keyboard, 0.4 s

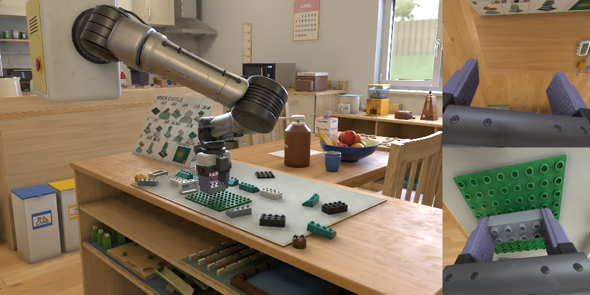R -24 364 1218, 0 100 0, 75 0 66, 62. L -346 80 1808, 0 100 0, 50 0 -87, 94. Base. Camera 413, 0 20 98, 100 1 0

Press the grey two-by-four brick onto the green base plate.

R> f12 e1 x12
